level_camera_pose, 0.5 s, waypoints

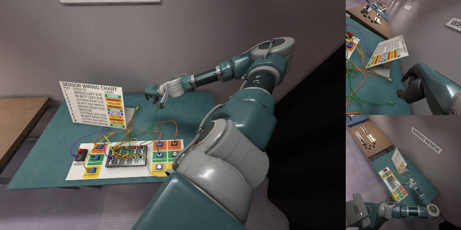R -126 500 453, -22 95 20, -87 -29 40, 11, tips 15 29 125, 15 66 125, 7 44 74, -10 40 66, -22 39 60. Base. Head -53 55. Camera 751, 0 82 57, 100 0 0
R468625363478595520413471540011t500500500i500500500m500500500r500500500l500500500 B500500500 E500500

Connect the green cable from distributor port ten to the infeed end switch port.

R465644382477580555403476494011 E500499
